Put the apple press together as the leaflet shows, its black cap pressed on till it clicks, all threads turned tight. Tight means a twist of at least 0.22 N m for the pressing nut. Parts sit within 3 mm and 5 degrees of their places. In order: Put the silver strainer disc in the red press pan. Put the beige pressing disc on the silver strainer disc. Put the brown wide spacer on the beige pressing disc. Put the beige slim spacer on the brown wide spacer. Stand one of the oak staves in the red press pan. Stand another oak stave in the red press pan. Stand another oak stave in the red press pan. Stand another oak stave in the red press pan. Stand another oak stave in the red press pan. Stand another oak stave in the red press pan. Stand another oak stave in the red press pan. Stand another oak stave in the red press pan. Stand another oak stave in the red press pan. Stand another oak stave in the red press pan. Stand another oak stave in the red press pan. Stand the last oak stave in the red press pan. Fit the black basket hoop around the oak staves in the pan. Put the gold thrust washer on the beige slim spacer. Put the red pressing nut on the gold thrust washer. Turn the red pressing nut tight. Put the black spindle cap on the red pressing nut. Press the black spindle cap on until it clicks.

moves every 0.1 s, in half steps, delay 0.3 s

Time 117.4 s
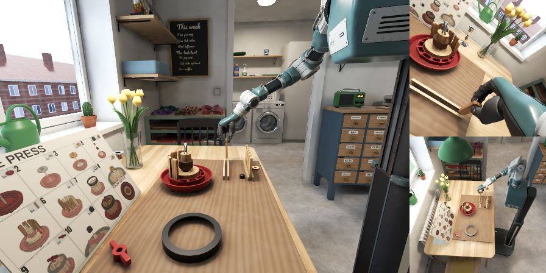C514 R524560482500600500401500512004t515537624i525556625m507557625r491540560l479540554e621475499

R463480443500462502500
R463482441500462502500
R463480441500462502500t504527488r500501499l500501499
R465480440500460502500
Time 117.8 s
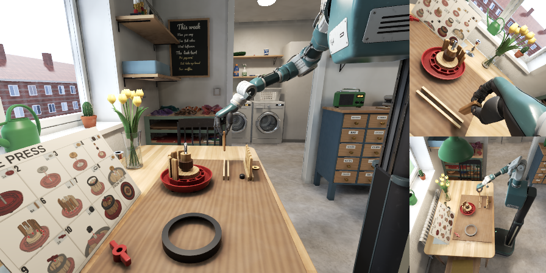C514 R518552474500600500400500491004t515537624i525556625m506556625r490540558l479540552e615476499

R465480441500460502500
R465480441500462500500r500501499
R463480441500462502500
R463480441498462502500
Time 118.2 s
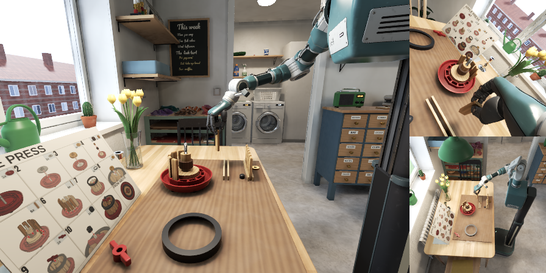C514 R511549463499600499406499466004t515537624i525556625m506556625r490541557l478542551e608480498

R463480443498462502500
R463480443500462502500
R465480441500462502500
R465480441500462502500
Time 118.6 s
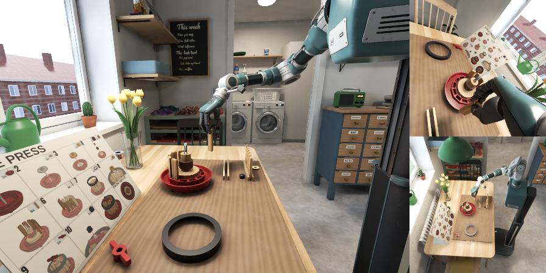C514 R503545451499600498419498441004t515537624i525556625m506556625r490542556l478542551e597485496

R465480441500462500500
R463480441500462500500
R463480443500462502500
R466484446500462502500
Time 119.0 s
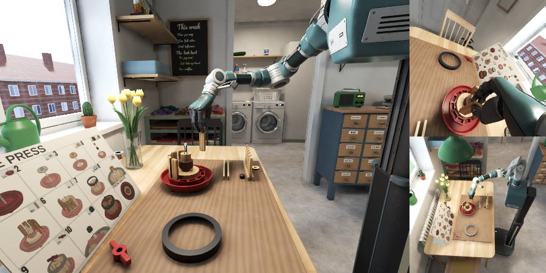C514 R495541439498600497440497420004t515537624i525556625m506556625r490542556l478542551e583489491

R470490448500462502500
R473500453500462502500
R476514460500464502500
R479538466500478500500e458506461
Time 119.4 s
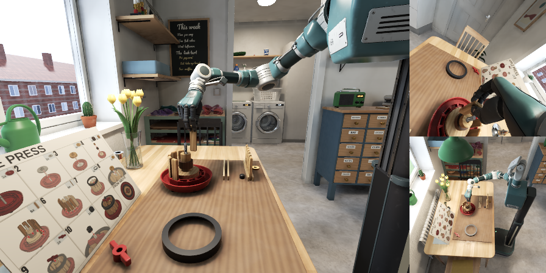C514 R486537426499600496468496405004t515537624i525556625m506556625r490542556l478542551e564491481

R482562473i496485494r500501500
R491572482
R499568492
R502542498
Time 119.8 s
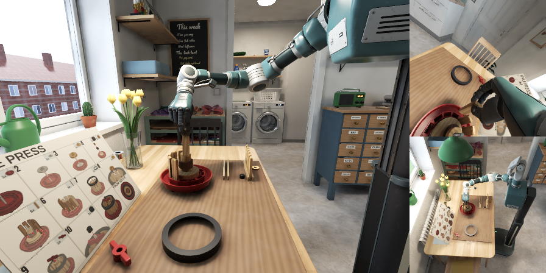C514 R480543418500600495488495401004t515537624i525556625m506556625r490542556l478542551e555493472

R502516498
hold
R500500498
hold
